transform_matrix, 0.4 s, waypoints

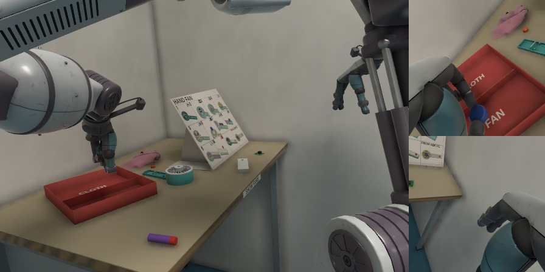R 496 -339 188, 0 0 -100, 100 0 0, 119, tips 21 -14 152, 30 130 154, 6 130 155. L 418 485 107, 1 1 -100, -95 -33 -1, 12, tips 25 -35 133, 26 -79 135, 9 -55 80. Base. Camera -432 378 358, 96 -20 -21, -22 -97 -8
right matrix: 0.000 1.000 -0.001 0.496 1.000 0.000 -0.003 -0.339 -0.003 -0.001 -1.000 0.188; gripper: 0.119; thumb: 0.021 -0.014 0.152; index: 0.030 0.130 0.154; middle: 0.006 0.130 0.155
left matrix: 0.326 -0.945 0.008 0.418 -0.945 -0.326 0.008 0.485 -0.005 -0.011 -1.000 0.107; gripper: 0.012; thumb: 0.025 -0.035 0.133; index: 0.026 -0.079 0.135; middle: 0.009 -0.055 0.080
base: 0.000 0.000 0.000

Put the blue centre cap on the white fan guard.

right matrix: 0.000 1.000 0.000 0.496 1.000 0.000 0.000 -0.339 0.000 0.000 -1.000 0.188
left matrix: 0.277 -0.961 0.007 0.497 -0.961 -0.277 0.002 0.357 0.000 -0.007 -1.000 0.097; gripper: 0.000; thumb: 0.025 -0.042 0.131; index: 0.027 -0.071 0.132; middle: 0.009 -0.056 0.078
